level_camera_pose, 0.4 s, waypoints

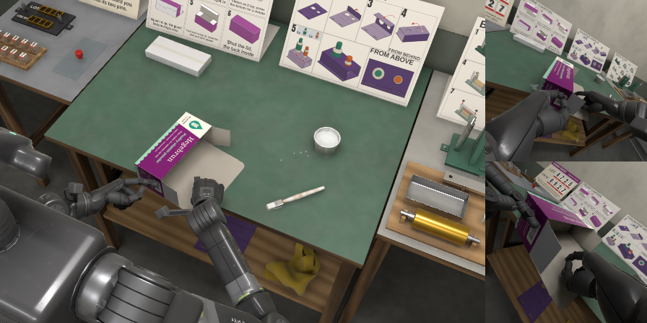R -94 1182 726, -6 98 21, 1 -21 98, 0, tips 32 78 95, 29 110 121, 5 40 64, -10 38 59, -22 37 54. L -228 1116 676, 86 46 -22, -21 -7 -98, 0, tips 33 -78 94, 29 -110 121, 5 -40 64, -10 -38 58, -22 -37 55. Base. Camera 1976, 1 81 59, 100 -1 0
R477796431494598521501479598000t500500500i500500500m500500500r500500500l500500500 L443779419586546478479493402000t500500500i500500500m500500500r500500500l500500500 B500500500

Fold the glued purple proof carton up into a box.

R477797431494598519501481598000t500500501i499494502 Lt500501500i500499500m500501500l500500501
